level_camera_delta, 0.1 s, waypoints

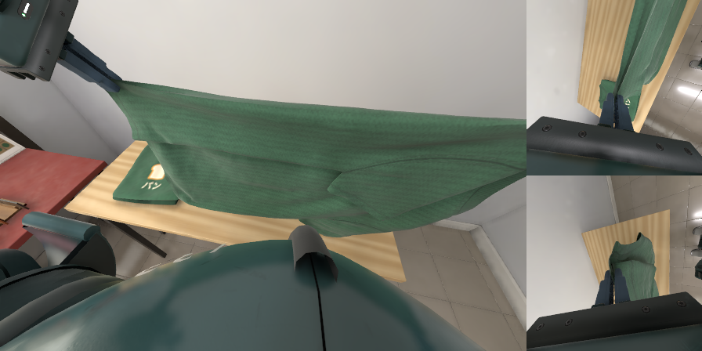R 359 120 169, 11 85 52, -16 53 -83, 5. L -249 119 300, 12 85 51, -16 52 -84, 4. Base. Head 12 50. Camera 623, 0 77 64, 100 0 0

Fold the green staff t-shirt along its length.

R504515519501500499501 L504516519500500500496 B500500500 E499499
